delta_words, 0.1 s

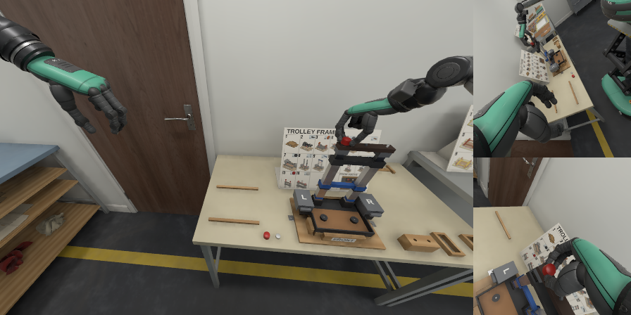R 332 253 404, 0 100 -1, -44 1 90, 16, tips 14 33 123, 24 65 125, 6 63 124, -10 40 63, -21 39 57. L -300 163 319, 0 100 0, -100 0 -8, 38, tips 15 -20 125, 24 -73 125, 7 -74 126, -10 -40 66, -21 -39 60. Base. Head 5 35. Camera 1375, 0 62 79, 100 1 0

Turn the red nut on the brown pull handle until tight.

R left 2 up 1 away 2 cw 30 close 15t503516495i498490497m500491497r500500498l500500499 L left 1 down 1 away 1 tipaway 0t500501500r500500499l500500500
